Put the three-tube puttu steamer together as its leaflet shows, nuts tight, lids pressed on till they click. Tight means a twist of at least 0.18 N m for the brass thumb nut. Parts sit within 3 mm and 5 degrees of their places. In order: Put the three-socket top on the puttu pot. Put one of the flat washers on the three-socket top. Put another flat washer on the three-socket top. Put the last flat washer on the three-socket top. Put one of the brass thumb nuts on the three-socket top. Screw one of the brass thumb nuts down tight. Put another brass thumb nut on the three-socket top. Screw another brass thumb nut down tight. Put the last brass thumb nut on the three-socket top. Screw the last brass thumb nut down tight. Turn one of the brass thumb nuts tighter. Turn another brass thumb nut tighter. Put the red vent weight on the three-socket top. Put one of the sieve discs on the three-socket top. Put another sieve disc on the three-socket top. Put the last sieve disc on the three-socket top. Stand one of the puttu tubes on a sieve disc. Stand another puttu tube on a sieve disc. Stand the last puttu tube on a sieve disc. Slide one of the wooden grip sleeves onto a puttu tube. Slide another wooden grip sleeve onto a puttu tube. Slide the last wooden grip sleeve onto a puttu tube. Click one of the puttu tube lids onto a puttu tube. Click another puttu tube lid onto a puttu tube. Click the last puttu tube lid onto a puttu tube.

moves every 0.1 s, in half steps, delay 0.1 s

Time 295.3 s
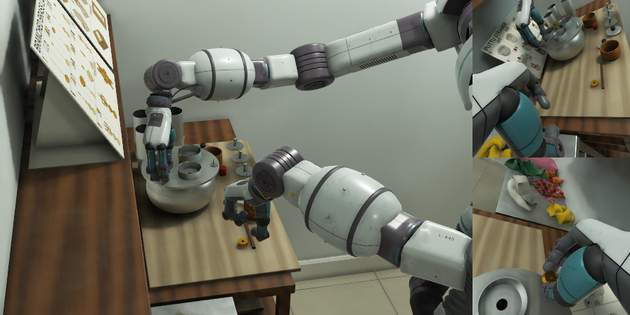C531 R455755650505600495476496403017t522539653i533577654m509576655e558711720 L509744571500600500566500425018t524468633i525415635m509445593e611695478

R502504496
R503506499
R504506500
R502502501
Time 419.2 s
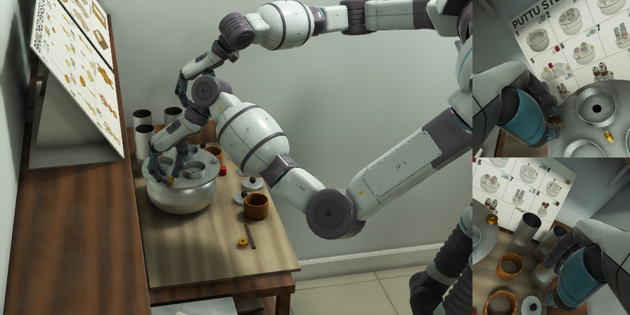C531 R475744728500600500400500507032t521531653i534584655m509584654e600697786 L460755649500600501591500540012t522458653i534426654m509425655e561739580

L502512492498614499500m500504499e507490380
L502508492501622498500e502478384
L500508491503616499500e499470405
L498506495503608499500t497499500i500501500
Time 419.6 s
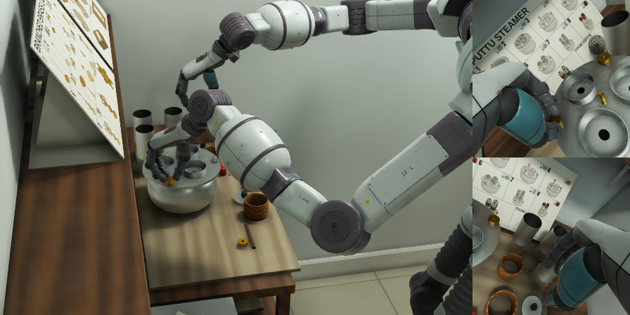C531 R476744728500600500400500507032t521531653i534584655m509584654e600697786 L460755648500600498593500463011t524458653i534426654m509426654e560735559

L496506494503600497500
L496504494503598497500t495499500i499502500
L494500493503596497500
L497496497505550498500m500503500
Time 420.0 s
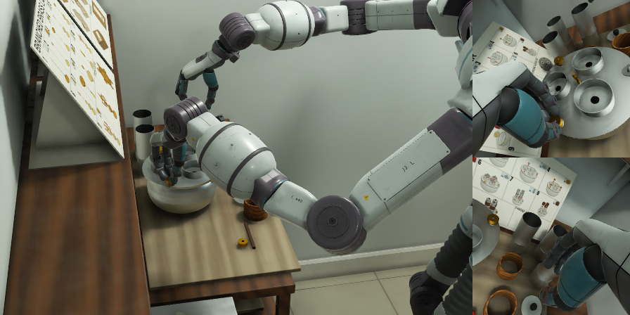C531 R476744728500600500400500507032t521531653i534584655m509584654e600697786 L460755648499600499549499413011t520458653i534424655m509427654e555726554

L498492499503478499500i499504499m500502500
L504494500501426498500t501500500m500499500
L504492502500406500500t502500500i500503499m500498500
L504496502499402502500i500501500m500498500
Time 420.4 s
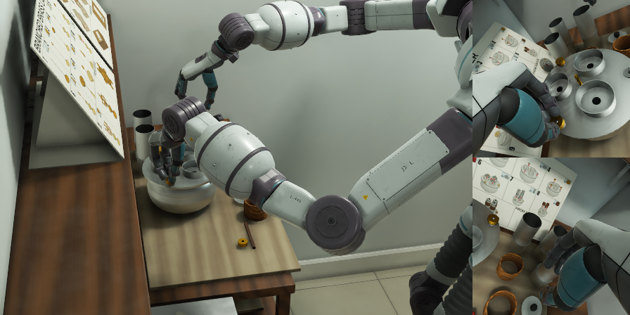C531 R475744728500600500400500507032t521531653i534584655m509584654e600697786 L460754647501600500575499433008t520457653i533428654m509428654e558729553

L500498504499396502500i500499500
L501500507499388502500
L498502508497380501500
L500506509495374502500
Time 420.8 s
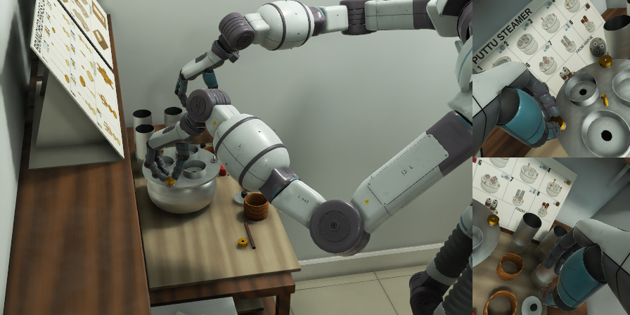C531 R475744728500600500400500507032t521531653i534584655m509584654e600697786 L460754648501600502600499503009t521457653i533427654m509426654e560736566

L499508506495386502500
L502504505495430502500
hold
Lm500503499
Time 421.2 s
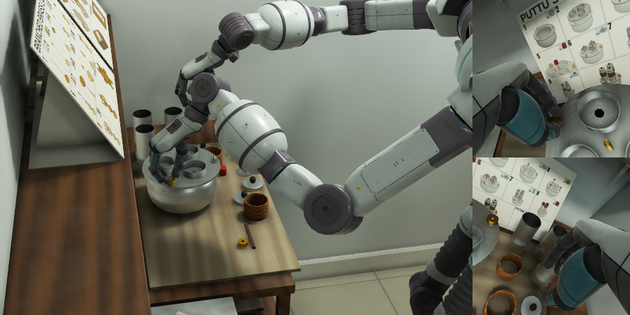C531 R475744728500600500400500507032t521531653i534584655m509584654e600697786 L460755649500600501585500553011t521457653i533427654m509425655e559738583

hold
Lt500501500
L502506501500534500500e505502456
L507512499500584500500m500502499
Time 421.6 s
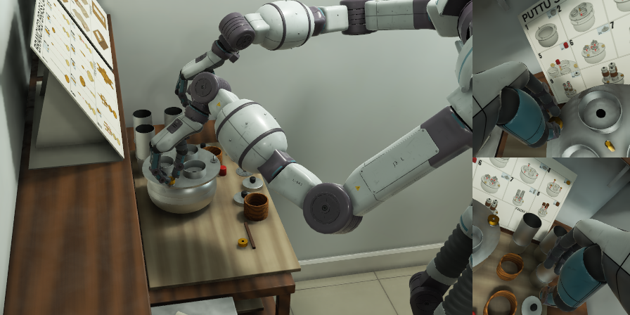C531 R475744728500600500400500507032t521531653i534584655m509584654e600697786 L460755649500600500588500547011t521458653i533427654m509426655e559737581

L508512493500616500500
L506510492501624498500
L502508495503618497500i500503500e501470397
L501508498503610497500t500498500
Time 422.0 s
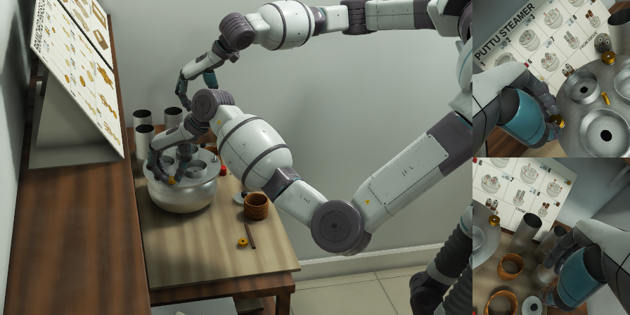C531 R476744728500600500400500507032t521531653i534584655m509584654e600697786 L461756648499600498595500469013t521459653i534423655m509428654e560734559

L499506497503602497500i500506499m500499501
L498502495503598497500i499507498
L498498495503596497500t499496500i499508498
L499496497505582498500m500498501
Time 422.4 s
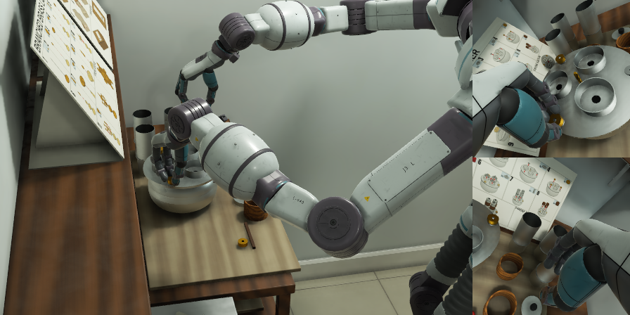C531 R475744728500600500400500507032t521531653i534584655m509584654e600697786 L461756647499600498553499415015t522460654i535423656m509427655e555726552

L498496499505550498500t499495499i499509497
Lt499494499i498509497
Lt499494498i498508497
Lt500494498
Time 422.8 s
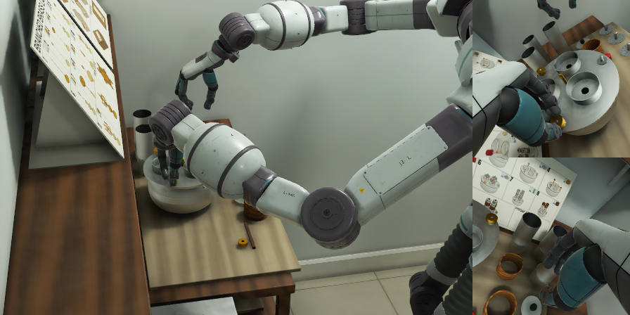C531 R476744728500600500400500507032t521531653i534584655m509584654e600697786 L461755648500600501533501406010t521458654i534428654m509426655e553723553

Lt501495498
Lt501501499i499499499m500497499
Lt501507500i500494500m500493500
Lt500512500i500489500m500491500
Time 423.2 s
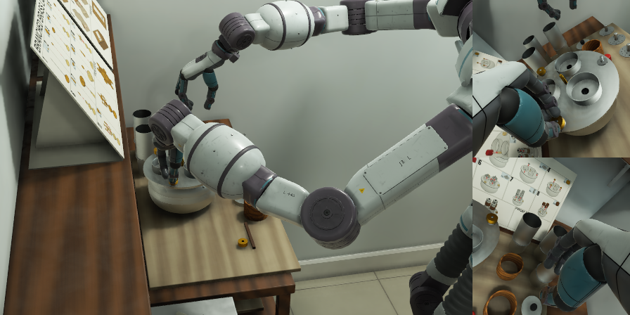C531 R475744728500600500400500507032t521531653i534584655m509584654e600697786 L461755648500600501533501406011t521457652i533428653m509423654e553723553

Lt500514500i500486501m500493500
Lt500508501i500488501m500496500
Lt500503501i500496501
Lt500499501i501500501
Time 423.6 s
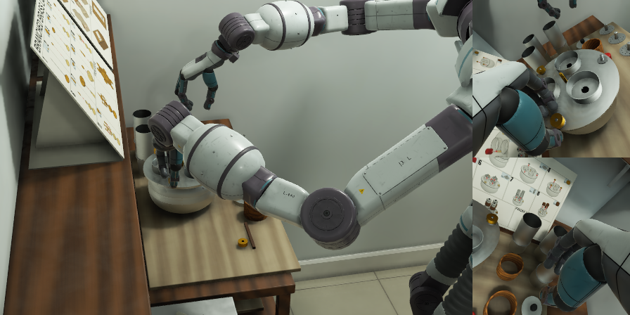C531 R475744728500600500400500507032t521531653i534584655m509584654e600697786 L461755647500600501534501406034t521469653i533414654m509416654e553723553

L500498500
L501486498
L503468497i500501500
L522458486
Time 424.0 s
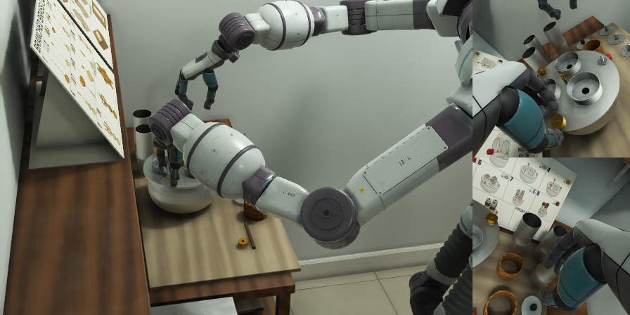C531 R475744728500600500400500507032t521531653i534584655m509584654e600697786 L461752647500600501534501406032t521468654i534415655m509416654e553722553

L546464472498498499500
L572496458498496499500
L588528448500494500500
L596556443501494498500
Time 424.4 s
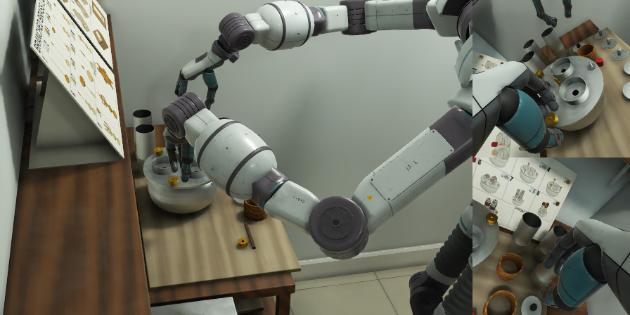C531 R475744728500600500400500507032t521531653i534584655m509584654e600697786 L473750640499600500536500407032t521468654i534416655m509416655e560725541

L595566442501494498500
L593570446501494498500
L595572447501494498500
L590570449499494497500
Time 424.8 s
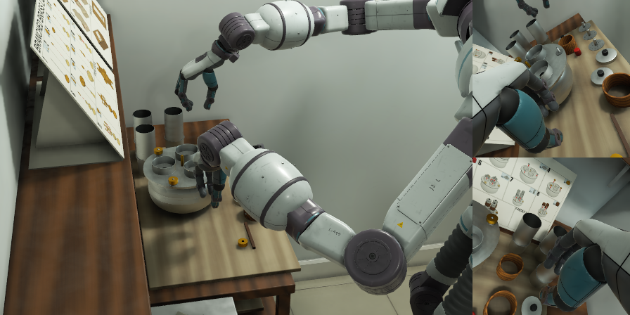C531 R475744728500600500400500507032t521531653i534584655m509584654e600697786 L493764628499600501540501408032t521468654i534416655m509416655e578733524

L582566452499494497500
L566562462
L551556470500498500500
L532544482500498500500
